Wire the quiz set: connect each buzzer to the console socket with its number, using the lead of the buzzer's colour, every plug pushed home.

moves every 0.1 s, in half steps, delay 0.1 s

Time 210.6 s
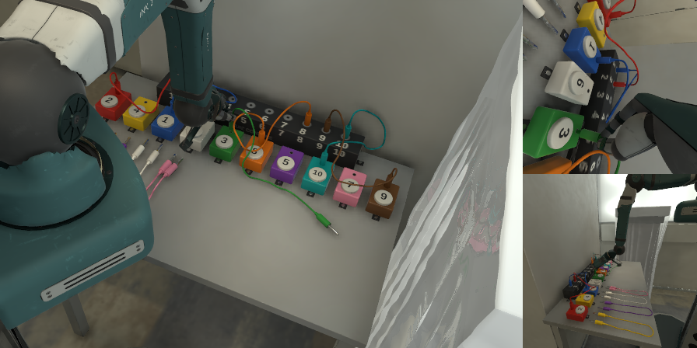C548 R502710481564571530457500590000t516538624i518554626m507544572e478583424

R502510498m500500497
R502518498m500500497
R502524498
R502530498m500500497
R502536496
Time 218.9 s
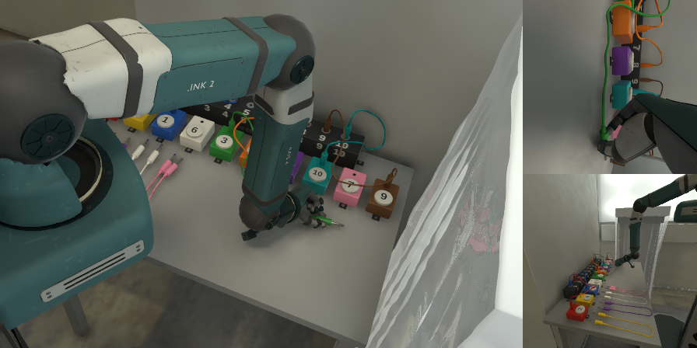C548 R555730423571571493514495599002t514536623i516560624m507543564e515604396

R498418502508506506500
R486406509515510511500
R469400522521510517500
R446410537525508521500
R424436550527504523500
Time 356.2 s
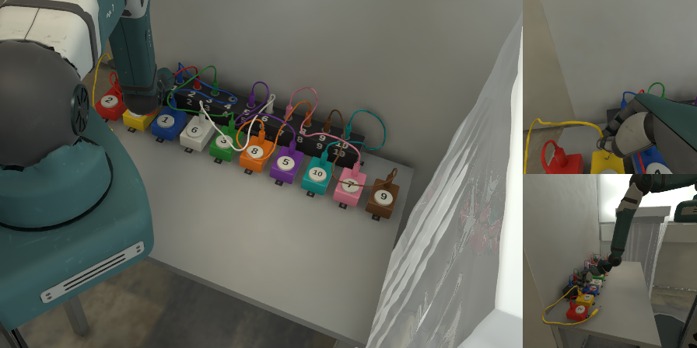C548 R449711503450570552572499570000t517539625i517555626m506544566e455594428

R498538498
R500538498
R500538498
hold
hold
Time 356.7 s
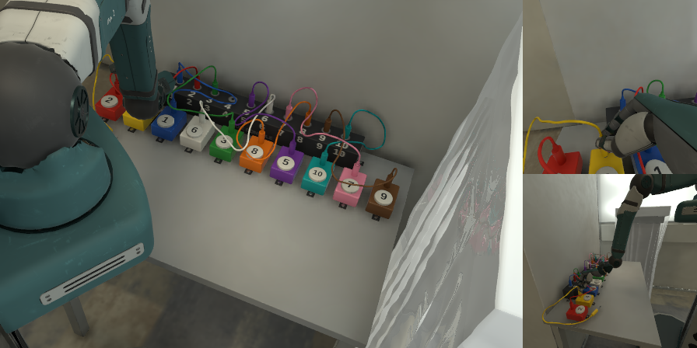C548 R449714503451570552572499570000t518539625i518555626m506544563e455597427

hold
hold
hold
hold
R498508498t499514495i501486494m500501500
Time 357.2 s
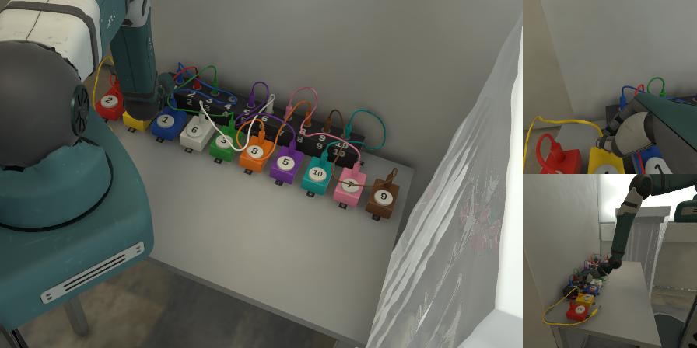C548 R449715503451570552572499570000t518539625i517555626m506544563e455597427

R498502498t498505497i500495497m500500504
R498502500t498494499i498507499m500498507
R500500496t499490500i499511500m500499509
R509486486500502500500t499489500i499511499m500500507
R519466475500504500500i499509500
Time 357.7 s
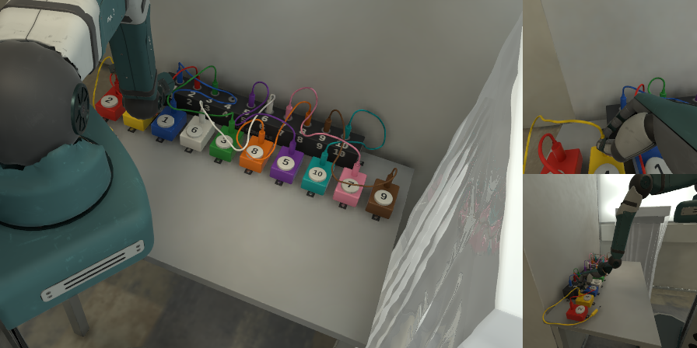C548 R449714502451570551572500570002t516534624i516560625m506543570e455596428

R520446459t499497500i499503500m500500502
R515430443500502498500i500500501m500500501
R496420430502494492500i500498500
R470422425503486484500t500501500
R435454439505474480500
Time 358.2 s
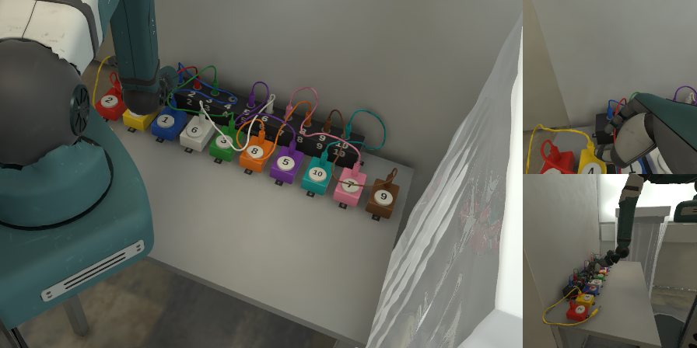C548 R453699490453572552572497569013t515527624i515567626m506543574e457578428

R406496459505466478500
R403546479507466478500
R420580494507470480500
R450590499505480484500
R476586499503488490500
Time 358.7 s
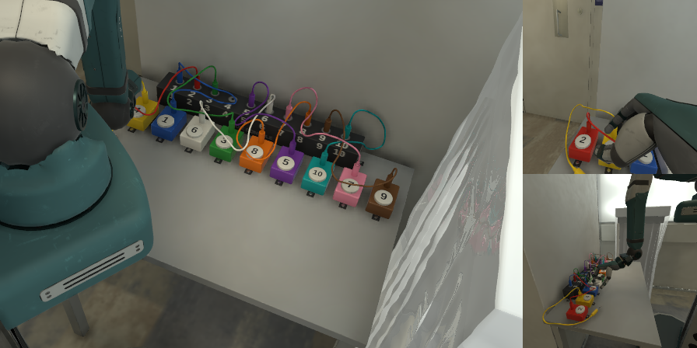C548 R433702480456578544549481585012t515528624i515566625m506543574e446581428

R490572499502494494500
R498552498502498498500
R500528498
hold
hold
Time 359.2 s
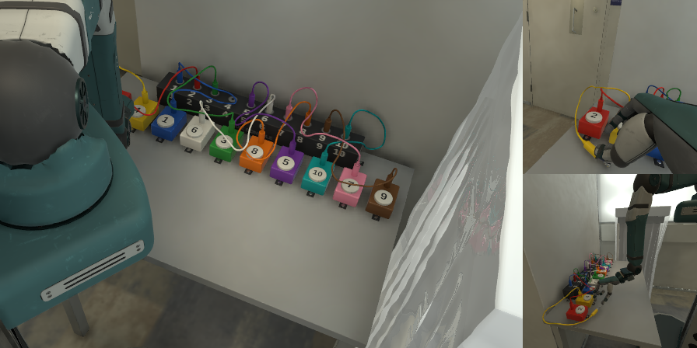C548 R430719480457580543543476587012t515528624i515566625m506543574e443598427

hold
R491512512500498500500
R479526523500496500500
R475538523498496500500
R479542521
